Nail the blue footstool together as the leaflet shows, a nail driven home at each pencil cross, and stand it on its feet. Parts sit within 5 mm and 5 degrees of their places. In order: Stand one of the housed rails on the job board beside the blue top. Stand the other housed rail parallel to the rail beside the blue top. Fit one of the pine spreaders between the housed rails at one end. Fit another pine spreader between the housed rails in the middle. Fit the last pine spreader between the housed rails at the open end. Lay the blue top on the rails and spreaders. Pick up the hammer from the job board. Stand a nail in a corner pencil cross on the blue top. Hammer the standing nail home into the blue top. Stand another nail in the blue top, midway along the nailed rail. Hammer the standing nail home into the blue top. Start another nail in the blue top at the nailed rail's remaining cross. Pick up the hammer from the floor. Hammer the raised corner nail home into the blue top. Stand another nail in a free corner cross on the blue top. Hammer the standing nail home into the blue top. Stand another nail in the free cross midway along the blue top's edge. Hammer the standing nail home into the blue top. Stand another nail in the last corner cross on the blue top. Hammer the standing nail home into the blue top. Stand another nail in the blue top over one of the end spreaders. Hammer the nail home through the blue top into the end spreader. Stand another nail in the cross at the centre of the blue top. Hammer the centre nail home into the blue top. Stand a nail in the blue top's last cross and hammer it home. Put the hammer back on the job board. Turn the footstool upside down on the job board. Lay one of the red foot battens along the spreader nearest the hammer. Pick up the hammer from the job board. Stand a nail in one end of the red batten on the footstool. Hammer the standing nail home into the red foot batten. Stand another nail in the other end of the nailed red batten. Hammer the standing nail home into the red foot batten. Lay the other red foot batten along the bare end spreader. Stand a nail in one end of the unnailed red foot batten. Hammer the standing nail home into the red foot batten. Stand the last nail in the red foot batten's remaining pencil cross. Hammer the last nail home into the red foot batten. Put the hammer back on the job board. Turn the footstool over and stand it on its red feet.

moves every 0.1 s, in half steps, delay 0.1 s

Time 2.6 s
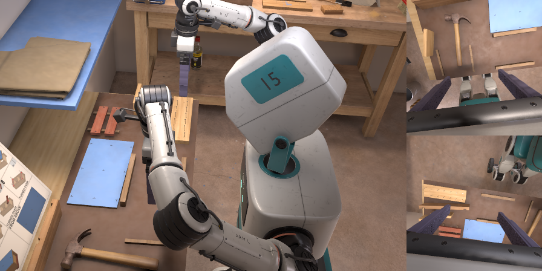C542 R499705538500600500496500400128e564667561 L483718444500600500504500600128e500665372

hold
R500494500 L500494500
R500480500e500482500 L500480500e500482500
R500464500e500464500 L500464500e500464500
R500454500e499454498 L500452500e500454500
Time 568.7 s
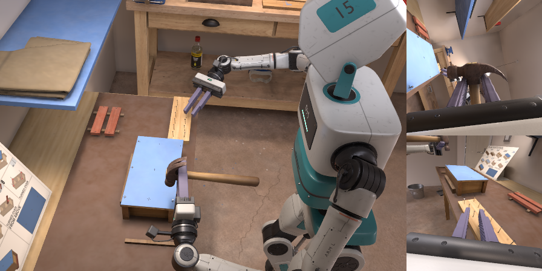C542 R504769580449534421416500554024e611731624 L498739471491484598496401483032e577753389

L497546503492500488500e501500497
L511364482521498540500e499498498
L510374484506500534500e495478477
L512492498462500506500
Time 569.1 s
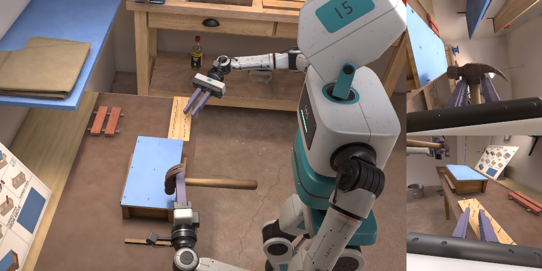C542 R503770580449534421416500554024e611731624 L498731470492484598504401484032e577751387

L506542500464498493500
L499516498
L500500500
hold
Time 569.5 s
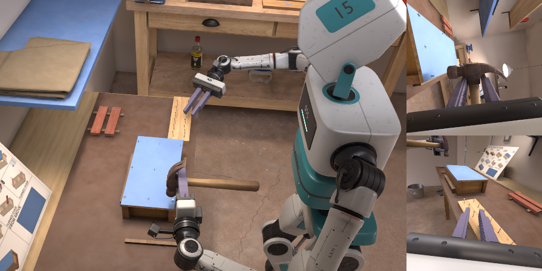C542 R503769580449534421416500554024e611731624 L499737470491500600500400500032e577747382

hold
hold
L499454498530504507500
L498418494557504513500
L498438494543502511500
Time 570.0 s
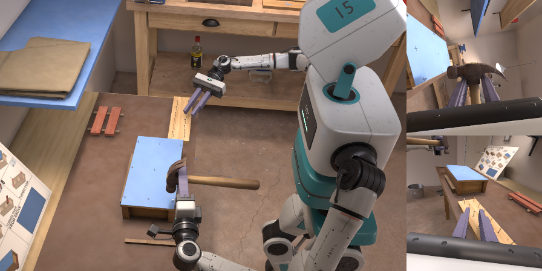C542 R503769580449534421416500554024e611731624 L499729469493479598505402479032e577752389

L498500501512500498500
L491642519471500463500e509498489
L488734529451500438500e506494486
L497548505492500488500e503500497
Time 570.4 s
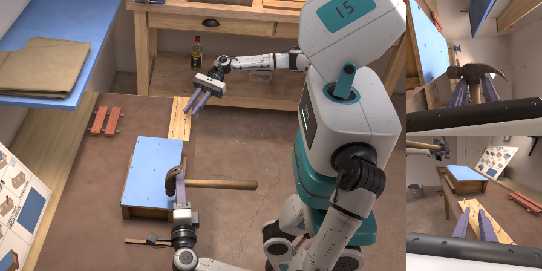C542 R504769579449534421416500554024e611731624 L497747472490488599486402487033e577753389

L511360482527498540500e497502505
L510332478537500543500
L508442493509502514500
L493632517474500464500
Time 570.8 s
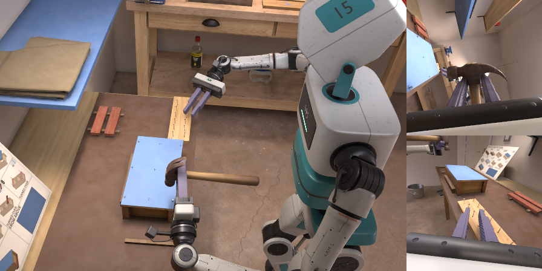C542 R504769580449534421416500554024e611731624 L499728470493475597505403475032e576754390

L485732526455500439500e506498492
L499548503492500488500e503498495
L513360481526498542500e499502503
L508332479537500545500
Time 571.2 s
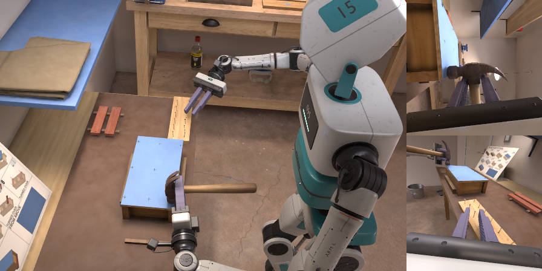C542 R503770580449534421416500554024e611731624 L498736471491479597498402479032e578754390

L508440493511502513500
L493632517474500464500
L485732526453498439500e508496491
L497546505492500488500e505498494
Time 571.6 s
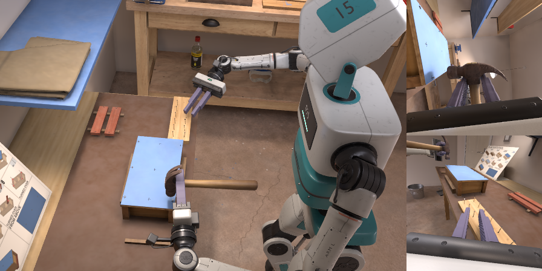C542 R504769579449534421416500554024e611731624 L497747472490488599485402487033e577753390

L513360481528498542500e499502503
L508332479537500545500
L508438491509502516500
L493632517474500464500
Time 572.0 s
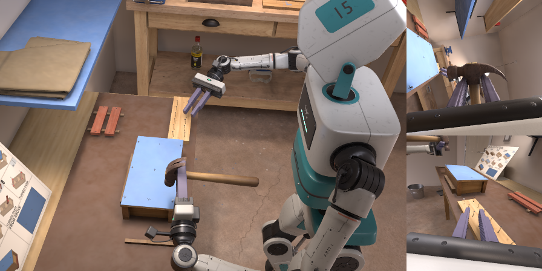C542 R504769580449534421416500554024e611731624 L499728470494475597505403475032e576753390

L485732526455498439500
L499548504492500488500e505500496
L513360481526500542500e496498499
L508330479537500543500
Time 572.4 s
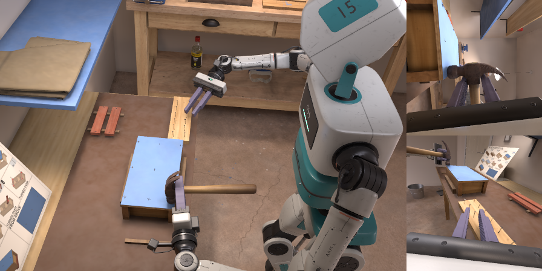C542 R503770580449534421416500554024e611731624 L498737471491479597498402479032e577754390

L508438493511500513500
L495630516475500466500
L485730526453500439500e504496492
L497546505492500488500e501498496
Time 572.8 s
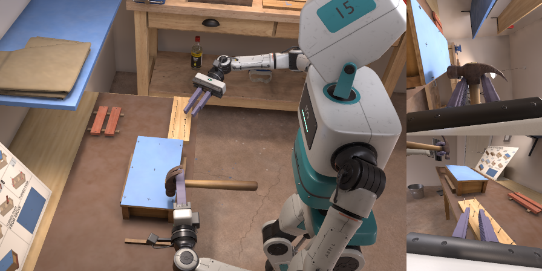C542 R503769579449534421416500554024e611731624 L497748472490489599485402487033e577753389

L513358481528498542500e499502503
L508332479537500545500
L508440491509502516500
L493630517474500464500
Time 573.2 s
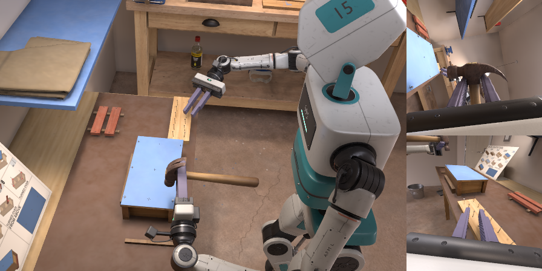C542 R504769580449534421416500554024e611731624 L499728470494475597505403475032e576753390

L486730528455500439500e506496492
L499548504494500487500e503498497
L512360479526498542500e501502502
L507332477537500543500
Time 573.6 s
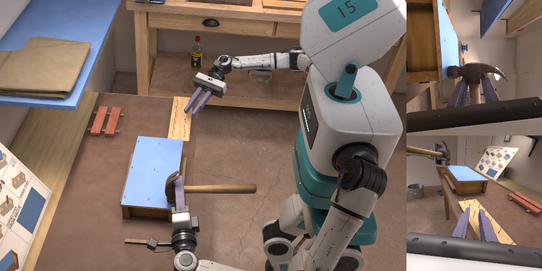C542 R503770580449534421416500554024e611731624 L498737471491480597498402479032e578754390

L508438493511502513500
L495630516475500466500
L485730526454498441500e506496492
L497546505492500488500e503498495
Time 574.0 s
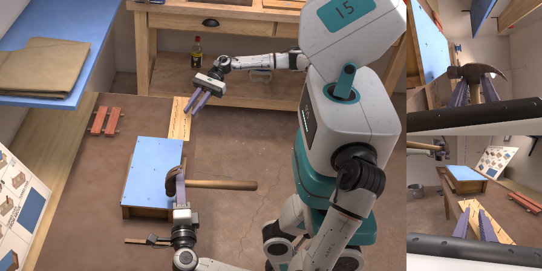C542 R504769579449534421416500554024e611731624 L497748472490488599486402487033e577753389

L513358481527498540500e499502503
L509332481537500543500e494504508
L508440493509502516500e492496501
L495632516475500466500e508500493
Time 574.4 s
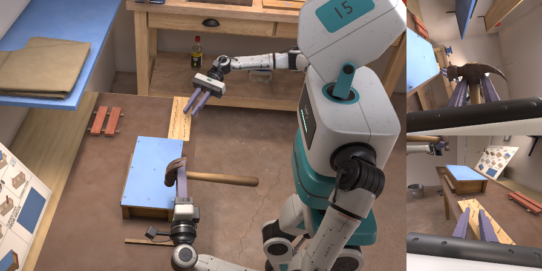C542 R504769580449534421416500554024e611731624 L499728470494475597505403475032e576753390

L485730526453500439500e506498494
L499546503492500488500e504500499
L510358480528498542500e499502504
L508332479537500543500
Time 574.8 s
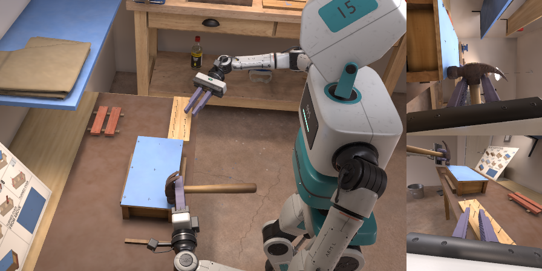C542 R503770580449534421416500554024e611731624 L498737471491479597498402479032e577754390

L508438493509502516500
L495632516475500466500
L486730528455498439500e506498494
L499546504492500488500e505500494
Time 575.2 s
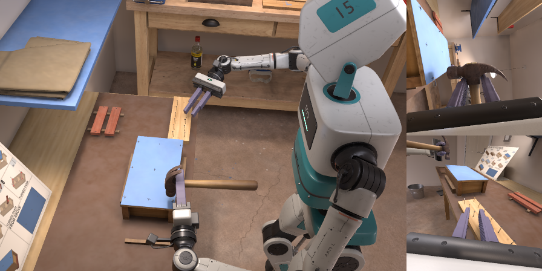C542 R504769579449534421416500554024e611731624 L497748472490488599485402487032e577753389

L513366481521498540500e499498496
L509372482507500536500e497480476
L511486494463500508500
L506540500464498493500
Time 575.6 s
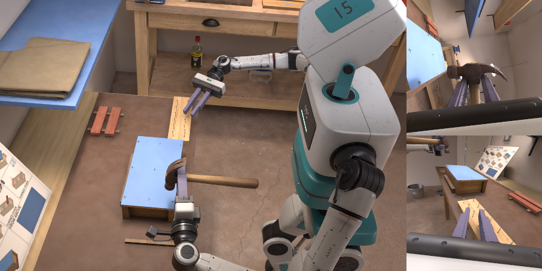C542 R504769580449534421416500554024e611731624 L499735470491494599501400494032e577748384

L499516498
hold
hold
hold
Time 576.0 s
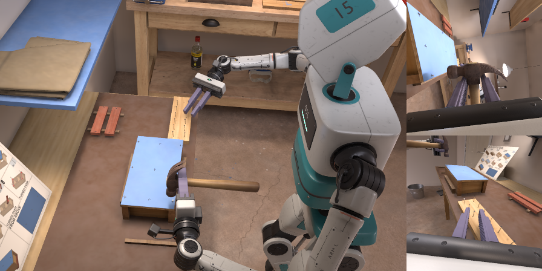C542 R503769580449534421416500554024e611731624 L499737470491500600500400500032e577747382

hold
L501456504525502511500
L501422504547502521500
L501444502535502516500
L499504503508500499500
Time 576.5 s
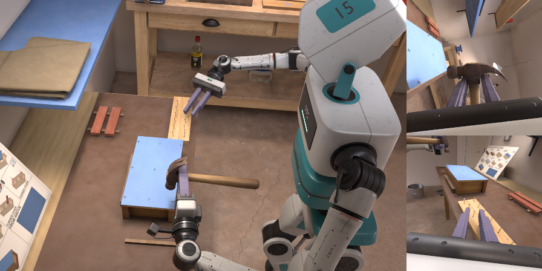C542 R503769580449534421416500554024e611731624 L499727470493479597509403479032e576753389

L491644518471500461500e505496490
L488734527451500438500e501492491
L499548504492500488500e503498497
L511358482525498540500e502502499
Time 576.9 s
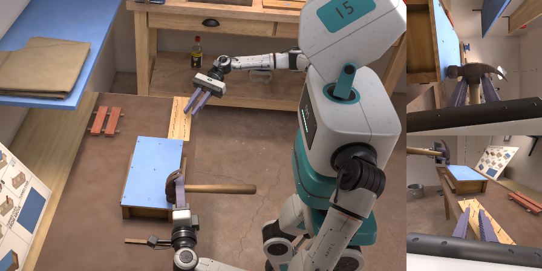C542 R504769579449534421416500554024e611731624 L497748473490494599488401493033e577751388

L510332478537500543500e496506508
L508440493511502513500
L495634516474500464500
L485732526453500439500
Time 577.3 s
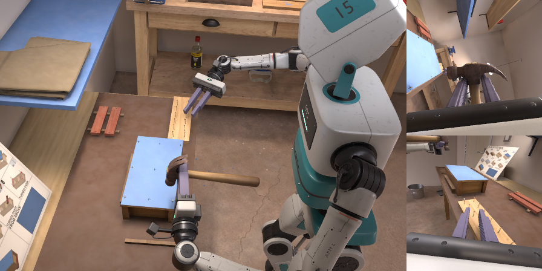C542 R504769580449534421416500554024e611731624 L499732471493482598504402482032e577752388

L497548503492500488500e501500497
L510358480528498542500e501500496
R496504499 L508332479537500543500
L508440493509502514500
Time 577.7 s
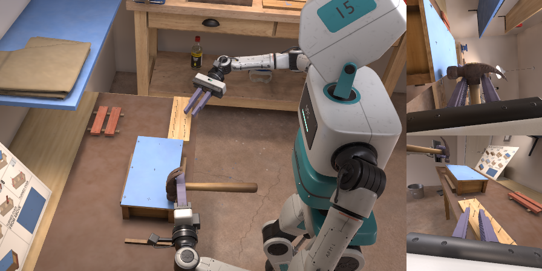C542 R503770580449534421416500554024e611731624 L498731471492479598506402480032e576752388

L495632516475500466500
L485732526456500441500e501496497
L497548505492500488500
L510360480525498540500
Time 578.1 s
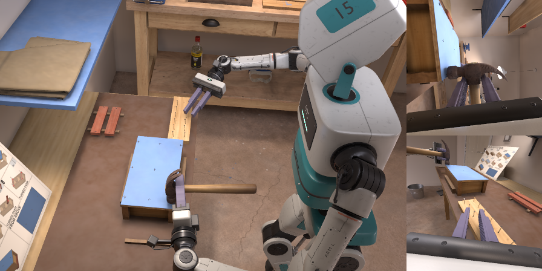C542 R504769579449534421416500554024e611731624 L497748473491494599488401493034e576751388

L508332479537500543500
L508440493511500515500
L495632516475500466500e508496491
L487730525453500439500e499492492
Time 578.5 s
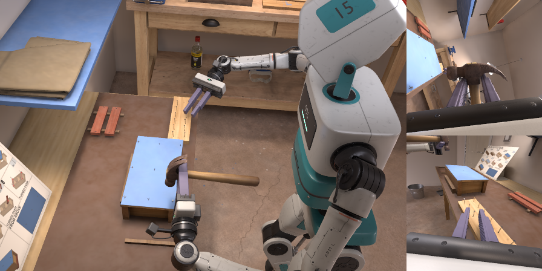C542 R504769580449534421416500554024e611731624 L499732471492481598504402482032e577752388

L497546503492500488500e503498497
L513360481528498542500e503504501
L509332481537500543500
L508438493509502514500
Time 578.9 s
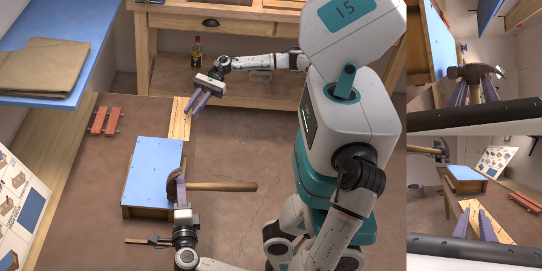C542 R503770580449534421416500554024e611731624 L498731471492480598506402480032e576752388

L495630516475500466500
L485730526455500439500e501498497
L497546505492500488500e501498497
L510360480526498542500e504502499
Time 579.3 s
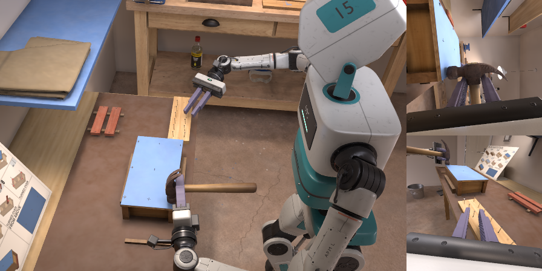C542 R504769579449534421416500554024e611731624 L497748473491495599488401494034e577751387

L508332479537500543500e498506507
L508438493511500513500
L495632516474500464500
L485730526453500439500e499496496
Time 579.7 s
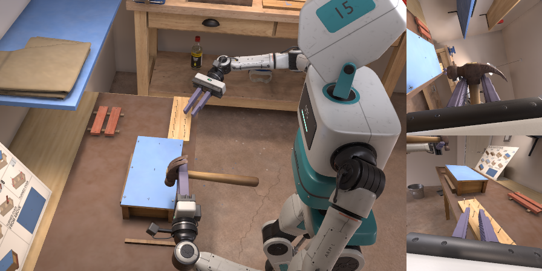C542 R504769580449534421416500554024e611731624 L499732471492482598505402482032e577752388

L497546505492500488500e501498497
L512358479528498542500e502502499
L510330478537500543500
L508438493509502514500
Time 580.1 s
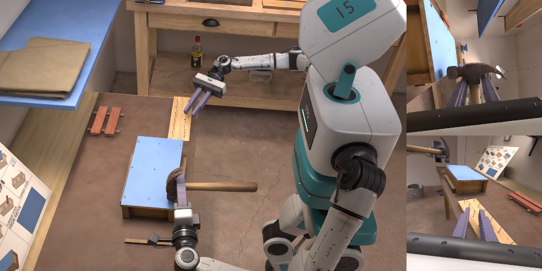C542 R503770580449534421416500554024e611731624 L498731471492479597506402480032e577752388

L495632516472502465500
L485730526453500439500e499496496
L497548505492498488500e503498497
L510358480528498542500e504502501
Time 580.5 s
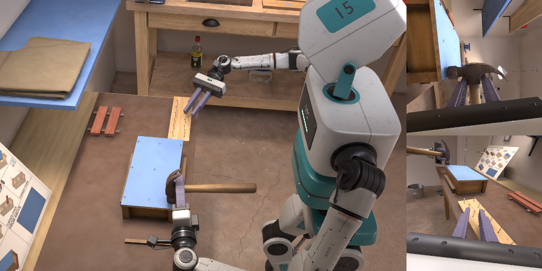C542 R504769579449534421416500554024e611731624 L497749473490495599487401494034e577751387

L509330481537500545500e496506508
L506438494509500514500
L495634516472500465500
L487730525455500439500
